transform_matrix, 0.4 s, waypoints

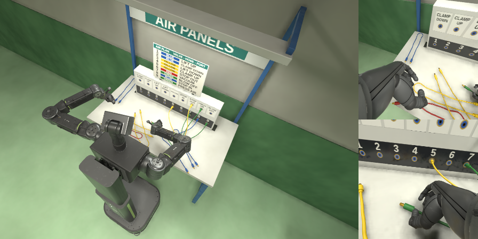R 523 95 828, 14 55 -83, 97 -24 0, 14, tips 14 21 90, 14 58 92, 5 37 62, -8 34 56, -18 33 50. L 394 368 1056, 10 -61 -78, -64 -64 42, 13, tips 14 -21 90, 14 -57 91, 5 -37 62, -8 -33 55, -18 -32 50. Base. Camera -252 -420 2212, 55 21 -81, 49 -87 10
right matrix: 0.200 0.970 0.139 0.523 0.802 -0.244 0.545 0.095 0.563 0.002 -0.827 0.828; gripper: 0.014; thumb: 0.014 0.021 0.090; index: 0.014 0.058 0.092; middle: 0.005 0.037 0.062; ring: -0.008 0.034 0.056; little: -0.018 0.033 0.050
left matrix: 0.761 -0.641 0.097 0.394 -0.462 -0.642 -0.612 0.368 0.455 0.421 -0.785 1.056; gripper: 0.013; thumb: 0.014 -0.021 0.090; index: 0.014 -0.057 0.091; middle: 0.005 -0.037 0.062; ring: -0.008 -0.033 0.055; little: -0.018 -0.032 0.050
base: 0.000 0.000 0.000

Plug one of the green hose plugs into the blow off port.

right matrix: 0.222 0.963 0.152 0.527 0.797 -0.269 0.540 0.111 0.561 0.001 -0.828 0.801; index: 0.014 0.058 0.091; middle: 0.005 0.037 0.063
left matrix: 0.761 -0.641 0.097 0.394 -0.462 -0.642 -0.612 0.369 0.455 0.421 -0.785 1.056; index: 0.014 -0.058 0.091; middle: 0.005 -0.036 0.062
